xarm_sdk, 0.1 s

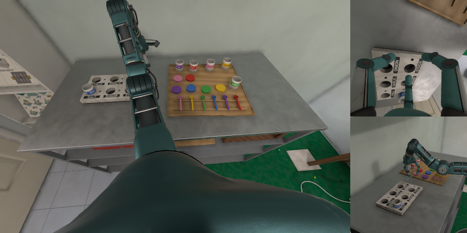R 647 45 115, -21 7 -97, -87 43 22, 67, tips 0 -42 153, 36 21 153, -36 21 153. Base. Camera 98 -14 496, 53 -11 -84, -21 -98 0
arm.set_servo_cartesian([646.9, 44.8, 115.5, 167.0, -1.7, -115.9])
arm.set_gripper_position(388)
arm.move_thumb(0.0, -42.2, 152.7)
arm.move_index(36.2, 20.9, 152.8)
arm.move_middle(-36.4, 21.0, 152.6)
base.move(0.0, 0.0, 0.0)

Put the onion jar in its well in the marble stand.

arm.set_servo_cartesian([641.5, -17.4, 116.5, 166.0, -3.5, -120.8])
arm.set_gripper_position(390)
arm.move_thumb(0.0, -42.4, 152.7)
arm.move_index(36.5, 20.9, 152.9)
arm.move_middle(-36.7, 21.0, 152.6)
